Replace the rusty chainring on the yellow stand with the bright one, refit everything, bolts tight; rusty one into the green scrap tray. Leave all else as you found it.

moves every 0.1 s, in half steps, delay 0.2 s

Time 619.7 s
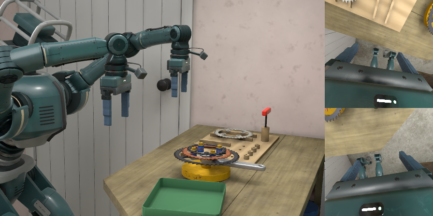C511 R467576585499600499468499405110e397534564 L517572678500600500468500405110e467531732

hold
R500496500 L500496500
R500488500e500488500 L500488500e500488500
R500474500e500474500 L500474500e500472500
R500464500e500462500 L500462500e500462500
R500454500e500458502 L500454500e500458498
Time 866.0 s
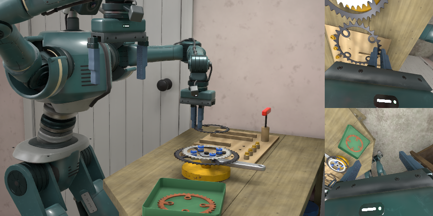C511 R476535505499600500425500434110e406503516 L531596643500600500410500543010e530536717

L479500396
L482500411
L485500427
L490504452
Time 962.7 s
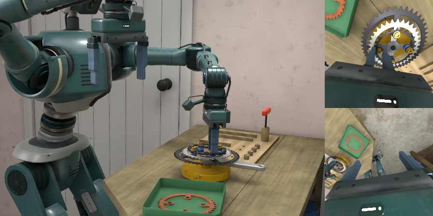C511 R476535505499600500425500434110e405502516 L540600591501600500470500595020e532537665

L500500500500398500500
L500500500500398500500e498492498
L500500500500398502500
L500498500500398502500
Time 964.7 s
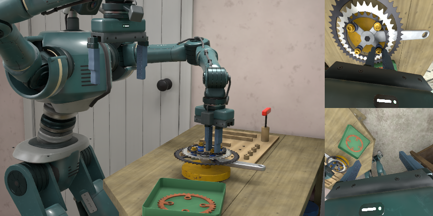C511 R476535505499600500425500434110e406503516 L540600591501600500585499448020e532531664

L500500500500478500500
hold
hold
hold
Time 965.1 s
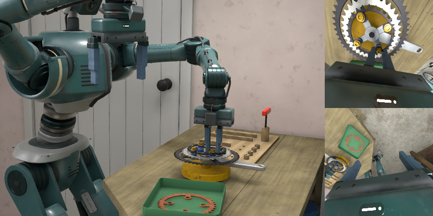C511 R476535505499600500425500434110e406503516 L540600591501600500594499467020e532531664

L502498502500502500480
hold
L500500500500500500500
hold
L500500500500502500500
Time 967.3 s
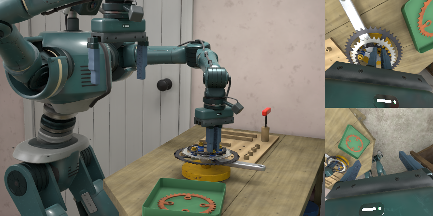C511 R476535505499600500425500434110e406503516 L540600591500600500405500467012e532535665

L502500500500602500500
L502500500500602500500
L502500500500602500500e500498502
L502500500500604500500
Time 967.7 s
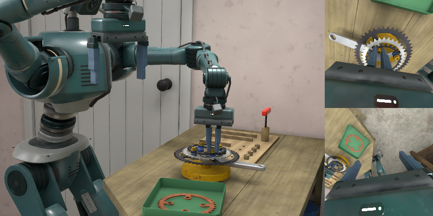C511 R476535505499600500425500434110e406503516 L540600591500600500410500543012e532536665

L502500500500604500500
L502500500500602500500
L502500500500602500500e500496502
L502500500500602500500
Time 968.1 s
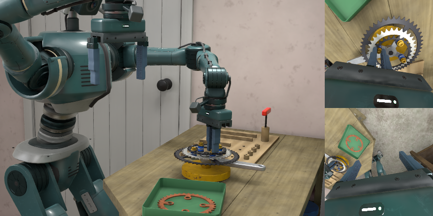C511 R476535505499600500425500434110e406503516 L540600591500600500457500590012e532537665

L502500500500602500500
L502500500500602500500
L502500500500602500500e500500502
L502500500498600500500
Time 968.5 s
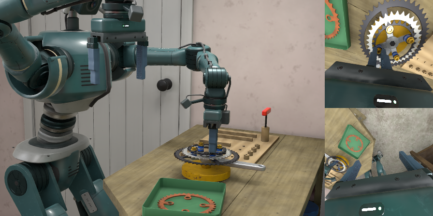C511 R476535505499600500425500434110e406503516 L540600591500600500542500591012e532538665

L502500500498592500500
L502500500500570500500
L502500500500546500510e500498500
L502500498500522500507
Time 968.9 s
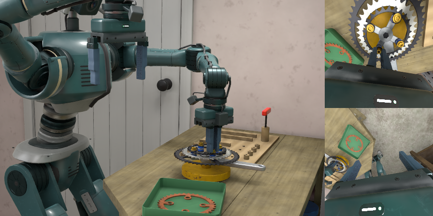C511 R476535505499600500425500434110e406503516 L540600591500600500588500547012e532538665

L498500498500506500500
hold
L500500500500498500500
L500500502500484500500
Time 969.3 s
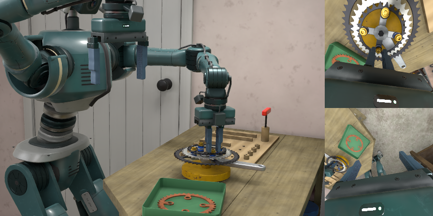C511 R476535505499600500425500433110e405502516 L540600591500600500596500527019e532538665

L500500500500466500500
L500500500500440500500
Re500500502 L500500500500418500500e500494500
L500500500500404500500
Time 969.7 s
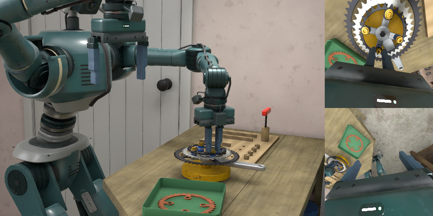C511 R476535505499600500425500434110e405502516 L540600591500600500589500545019e532538665

L500500500500400500500
L500500500500398500500e500498502
L500500500500398500500
L500500500500398500500e500494500
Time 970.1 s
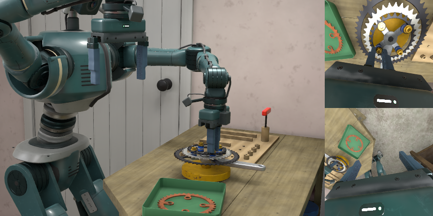C511 R476535505499600500425500434110e406502516 L540600591500600500537500593019e532537665

L500500500500398500500
L500500500500398500500
L500502500500398500500e499494496
L500500500500396500500
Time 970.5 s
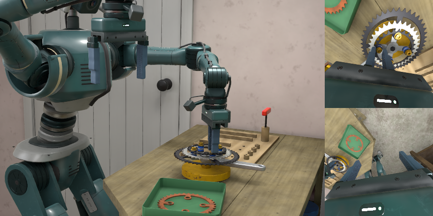C511 R476535505499600500425500433110e405502516 L540600591501600500461500592019e532537665

L498498500500396500500
L500498500500398500500
L500502500500398502500e500494502
L500500500500398502500
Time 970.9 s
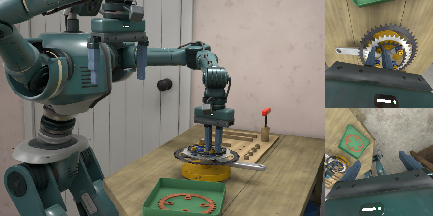C511 R476535505499600500425500434110e406503516 L540600591501600500412501547019e532536665

L500500500500398500500
L500500500500398500500e500496502
L500500500500398500500
L500500500500398500500
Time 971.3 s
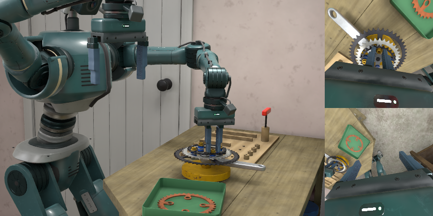C511 R476535505499600500425500434110e405502516 L540600591500600500407500462019e532535665

L500500500500398500500e500496502
L500500500500396500500
L500500500500396500500e498490498
L500502500500398500500
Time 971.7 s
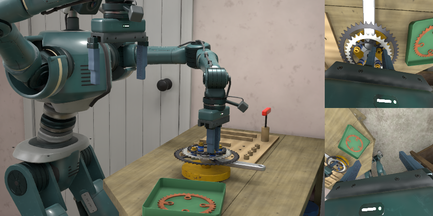C511 R476535505499600500425500434110e405502516 L540600591501600500460500408019e532534664

L500498500500398500500
L500498500500398500500e498492498
L500500500500398500500
L500500500500400500500
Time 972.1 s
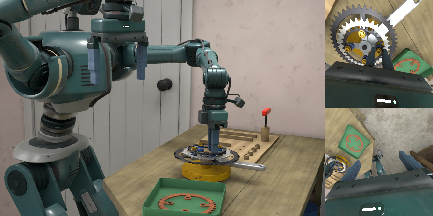C511 R476535505499600500425500434110e406503516 L540600591500600500537500407019e532533664

L500500500498408500500e500490500
L500500500498430500500
L500500500500456500500
L500502502500478500500
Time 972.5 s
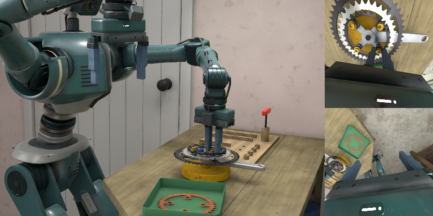C511 R476535505499600500425500433110e406502516 L540600591500600500585500448019e532531664

hold
hold
hold
L500498500500500500481
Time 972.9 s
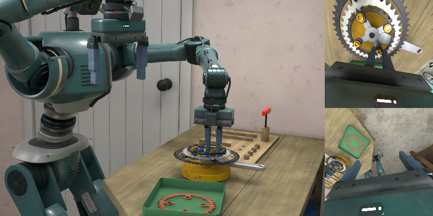C511 R476535505499600500425500434110e406502516 L540600591500600500594499467019e532531664

hold
L500500500
hold
L500500500500508500500
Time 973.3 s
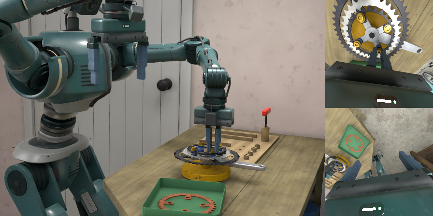C511 R476535505499600500425500434110e406502516 L540600591501600500594499467012e532531664

L500500500500522500500
L500500500500546500500
L500500500500574500500
L500500500500592500500e500502498
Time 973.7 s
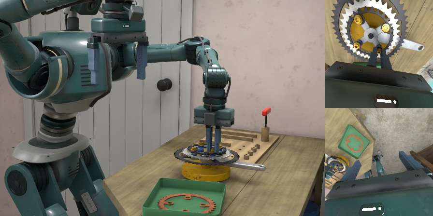C511 R476535505499600500425500434110e406502516 L540600591500600500590499456012e532531664

L500500500500598500500
L500500500500600500500
L500500500500602498500
L500500500500604498500e500504498
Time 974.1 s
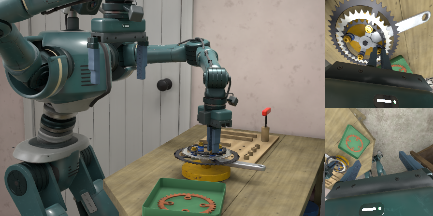C511 R476535505499600500425500434110e406502516 L540600591500600500532500405012e532533665

L500500500500602500500
L500500500500602500500e500502500
L500500500500602500500
L500500500500602500500
